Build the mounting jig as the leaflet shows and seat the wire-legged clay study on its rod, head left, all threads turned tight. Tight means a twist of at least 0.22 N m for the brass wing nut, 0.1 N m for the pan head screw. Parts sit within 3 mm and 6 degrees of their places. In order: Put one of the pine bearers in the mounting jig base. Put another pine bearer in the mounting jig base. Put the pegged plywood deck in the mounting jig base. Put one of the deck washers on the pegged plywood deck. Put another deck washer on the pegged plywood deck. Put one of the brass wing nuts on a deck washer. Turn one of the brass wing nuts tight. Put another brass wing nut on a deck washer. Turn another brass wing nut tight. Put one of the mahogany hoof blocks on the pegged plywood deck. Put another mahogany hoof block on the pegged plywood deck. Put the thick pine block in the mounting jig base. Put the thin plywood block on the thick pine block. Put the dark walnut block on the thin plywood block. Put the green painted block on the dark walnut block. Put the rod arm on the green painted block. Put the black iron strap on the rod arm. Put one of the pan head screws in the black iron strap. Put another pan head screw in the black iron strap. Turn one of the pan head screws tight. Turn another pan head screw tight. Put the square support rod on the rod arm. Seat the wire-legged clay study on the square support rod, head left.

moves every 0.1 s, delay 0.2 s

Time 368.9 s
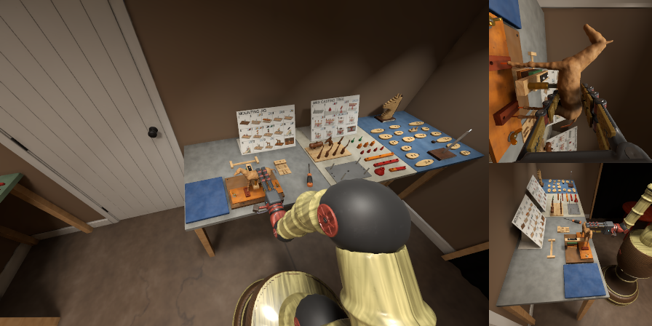C547 R519658375474501597496400500047e542558276 E499547

hold
hold
hold
R501498499500500500515
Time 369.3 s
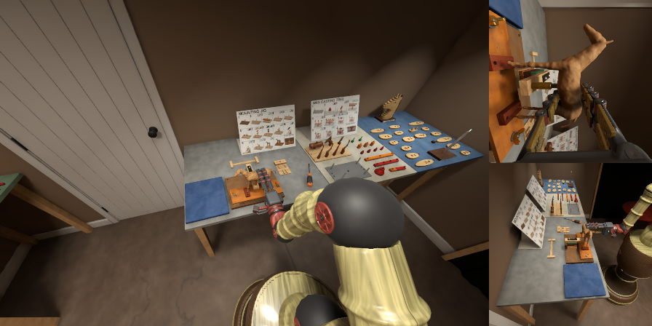C547 R519659375474500597496400499047e542558277 E499547

hold
hold
hold
hold
Re497498517
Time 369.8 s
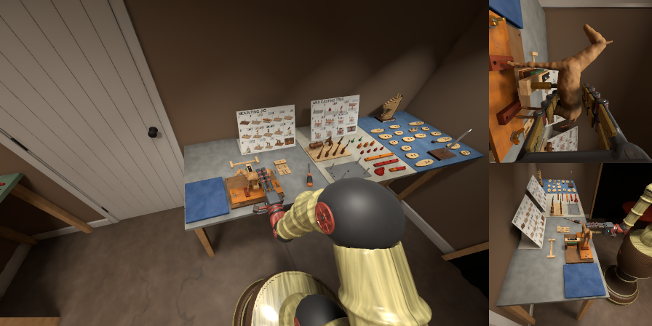C547 R519658375474500597496400500059e542558277 E499547

R501498498
R503499491
R506498481
R509498470
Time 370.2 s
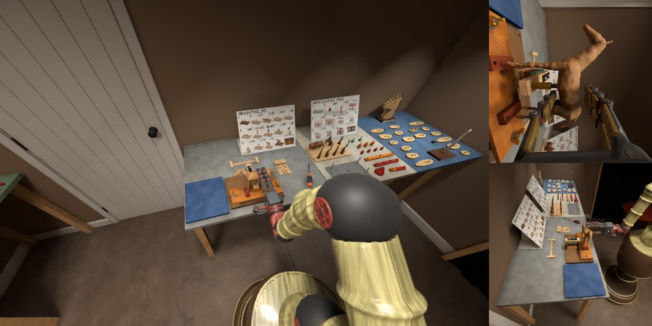C547 R520658372474501597496400500062e542557277 E499547

R511496464
R511488463
R510477467
R507464478
